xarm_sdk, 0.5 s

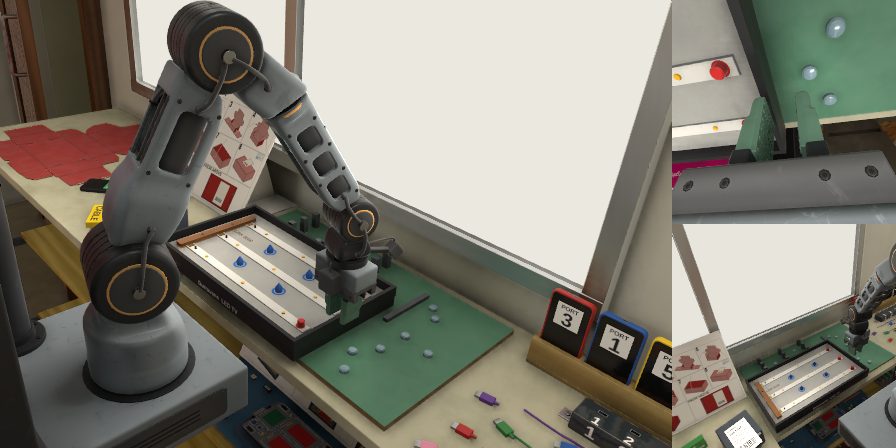R 388 -91 87, 1 1 -100, 1 -100 -1, 24. Base. Camera -227 -667 698, 63 62 -47, 72 -69 6
arm.set_servo_cartesian([388.4, -91.0, 87.3, -179.5, -0.8, 0.7])
arm.set_gripper_position(214)
base.move(0.0, 0.0, 0.0)

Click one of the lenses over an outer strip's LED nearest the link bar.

arm.set_servo_cartesian([391.7, -122.1, 77.3, -180.1, 0.1, 0.7])
base.move(-0.1, 0.0, 0.0)
